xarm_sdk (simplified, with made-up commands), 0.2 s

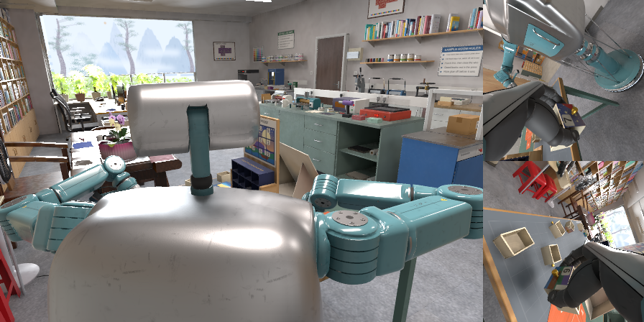R 449 -178 131, 28 -19 -94, 57 82 1, 48, tips 14 15 124, 21 78 125, 3 78 125. L 449 302 133, 28 -19 -94, 57 82 0, 48, tips 15 -15 124, 21 -78 125, 4 -78 125. Base. Camera -375 -143 628, 94 15 -30, 15 -99 -3
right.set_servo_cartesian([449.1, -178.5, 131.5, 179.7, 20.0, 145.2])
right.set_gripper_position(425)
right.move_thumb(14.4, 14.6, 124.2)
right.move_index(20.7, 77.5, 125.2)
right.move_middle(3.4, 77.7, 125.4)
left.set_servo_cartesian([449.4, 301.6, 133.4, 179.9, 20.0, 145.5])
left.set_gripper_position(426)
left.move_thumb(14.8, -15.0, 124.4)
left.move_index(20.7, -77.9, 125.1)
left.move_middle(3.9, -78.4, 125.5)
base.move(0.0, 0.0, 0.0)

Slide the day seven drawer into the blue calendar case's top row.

right.set_servo_cartesian([449.7, -178.7, 131.3, 179.8, 20.0, 145.2])
right.set_gripper_position(297)
right.move_thumb(14.8, 33.7, 121.2)
right.move_index(21.1, 65.4, 123.5)
right.move_middle(3.6, 70.0, 123.7)
left.set_servo_cartesian([449.9, 301.5, 133.2, 180.0, 20.1, 145.5])
left.set_gripper_position(293)
left.move_thumb(15.4, -34.0, 121.4)
left.move_index(20.3, -65.6, 123.2)
left.move_middle(4.3, -71.2, 123.4)
base.move(11.0, 52.3, -7.4)
